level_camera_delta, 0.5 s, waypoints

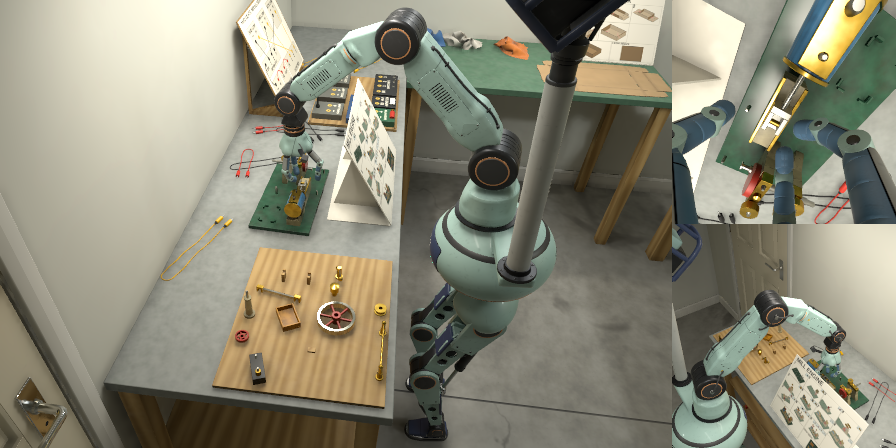R -87 886 1272, 5 100 3, -98 5 19, 48, tips 0 -58 146, 16 10 146, -16 10 146. Base. Camera 1853, 2 65 76, 100 -3 0

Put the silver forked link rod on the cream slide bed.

R498470455499502500501t500500500i500500500m500500500 B500500500
